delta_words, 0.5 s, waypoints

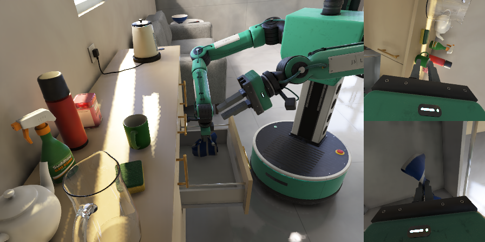R 68 822 1024, 1 98 21, 1 -21 98, 4. L 90 354 556, -88 45 -16, -44 -89 -9, 20. Camera 1318, -4 56 83, 100 7 0

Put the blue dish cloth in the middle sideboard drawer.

R left 2 down 84 near 110 tipaway 0 close 4 L right 0
